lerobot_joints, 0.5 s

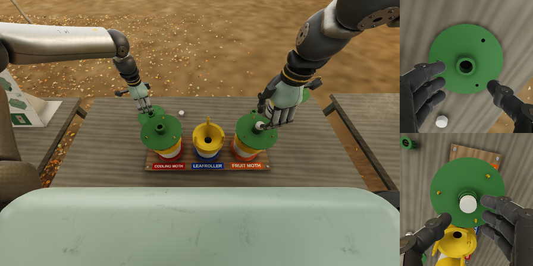R joints 144 46 -122 135 -72 32 -22, 383 -215 276, 0 0 -100, -96 -27 0, 40, tips 0 -29 145, 23 27 146, 0 28 146, -23 27 147. L joints 107 35 -126 84 -66 16 -21, 596 281 90, 0 0 -100, 94 34 0, 56, tips 0 38 145, 23 -36 146, 0 -36 146, -23 -36 147. Torso joints 697. Base. Head 0 60. Camera 121 0 626, 50 0 -87, 0 -100 0
{"right_j1.pos": 144.1, "right_j2.pos": 46.0, "right_j3.pos": -121.5, "right_j4.pos": 134.9, "right_j5.pos": -72.0, "right_j6.pos": 32.0, "right_j7.pos": -22.1, "right_grip.pos": 32, "right_thumb_x.pos": 0.0, "right_thumb_y.pos": -29.2, "right_thumb_z.pos": 144.6, "right_index_x.pos": 23.0, "right_index_y.pos": 27.4, "right_index_z.pos": 146.3, "right_middle_x.pos": 0.0, "right_middle_y.pos": 28.3, "right_middle_z.pos": 146.4, "right_ring_x.pos": -23.0, "right_ring_y.pos": 27.3, "right_ring_z.pos": 146.6, "left_j1.pos": 107.2, "left_j2.pos": 35.2, "left_j3.pos": -125.9, "left_j4.pos": 84.5, "left_j5.pos": -65.6, "left_j6.pos": 16.2, "left_j7.pos": -21.5, "left_grip.pos": 44, "left_thumb_x.pos": 0.0, "left_thumb_y.pos": 37.6, "left_thumb_z.pos": 145.1, "left_index_x.pos": 23.0, "left_index_y.pos": -35.7, "left_index_z.pos": 146.4, "left_middle_x.pos": 0.0, "left_middle_y.pos": -36.0, "left_middle_z.pos": 146.4, "left_ring_x.pos": -23.0, "left_ring_y.pos": -36.1, "left_ring_z.pos": 146.6, "t1.pos": 696.8, "forward.pos": 0.0, "left.pos": 0.0, "turn_left.pos": 0.0, "pan.pos": -0.1, "tilt.pos": 60.1}

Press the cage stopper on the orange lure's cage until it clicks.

{"right_j1.pos": 142.6, "right_j2.pos": 46.1, "right_j3.pos": -121.9, "right_j4.pos": 135.6, "right_j5.pos": -71.3, "right_j6.pos": 30.0, "right_j7.pos": -21.5, "right_grip.pos": 34, "right_thumb_x.pos": 0.0, "right_thumb_y.pos": -31.2, "right_thumb_z.pos": 144.8, "right_index_x.pos": 23.0, "right_index_y.pos": 29.4, "right_index_z.pos": 146.2, "right_middle_x.pos": 0.0, "right_middle_y.pos": 30.0, "right_middle_z.pos": 146.3, "right_ring_x.pos": -23.0, "right_ring_y.pos": 30.3, "right_ring_z.pos": 146.4, "left_j1.pos": 107.2, "left_j2.pos": 35.2, "left_j3.pos": -125.9, "left_j4.pos": 84.5, "left_j5.pos": -65.6, "left_j6.pos": 16.2, "left_j7.pos": -21.5, "left_grip.pos": 45, "left_thumb_x.pos": 0.0, "left_thumb_y.pos": 37.6, "left_thumb_z.pos": 145.2, "left_index_x.pos": 23.0, "left_index_y.pos": -36.8, "left_index_z.pos": 146.6, "left_middle_x.pos": 0.0, "left_middle_y.pos": -36.3, "left_middle_z.pos": 146.4, "left_ring_x.pos": -23.0, "left_ring_y.pos": -35.9, "left_ring_z.pos": 145.9, "t1.pos": 696.9, "forward.pos": 0.1, "left.pos": 0.0, "turn_left.pos": 0.0, "pan.pos": -0.1, "tilt.pos": 60.1}
